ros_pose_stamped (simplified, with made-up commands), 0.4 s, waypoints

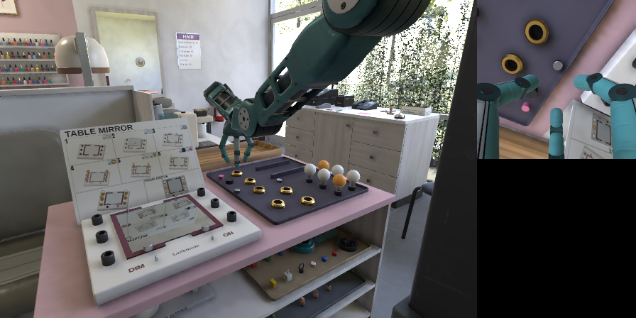R 621 -95 130, 0 0 -100, -3 100 0, 52, tips 0 -35 152, 30 17 153, -30 17 152. Base. Camera -177 359 427, 82 -48 -30, -51 -86 -2
pose: {position: {x: 0.6214, y: -0.0955, z: 0.1299}, orientation: {x: -0.014, y: 1.000, z: -0.001, w: 0.001}}
gripper: {position: 0.0521}
thumb: {thumb_x: 0.0000, thumb_y: -0.0348, thumb_z: 0.1523}
index: {index_x: 0.0295, index_y: 0.0171, index_z: 0.1526}
middle: {middle_x: -0.0296, middle_y: 0.0171, middle_z: 0.1522}
base: {forward: 0.0000, left: 0.0000, turn_left: 0.000}

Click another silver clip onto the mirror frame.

pose: {position: {x: 0.6215, y: -0.0956, z: 0.0759}, orientation: {x: -0.014, y: 1.000, z: -0.001, w: 0.001}}
gripper: {position: 0.0525}
thumb: {thumb_x: 0.0000, thumb_y: -0.0344, thumb_z: 0.1523}
index: {index_x: 0.0290, index_y: 0.0168, index_z: 0.1522}
middle: {middle_x: -0.0299, middle_y: 0.0173, middle_z: 0.1521}
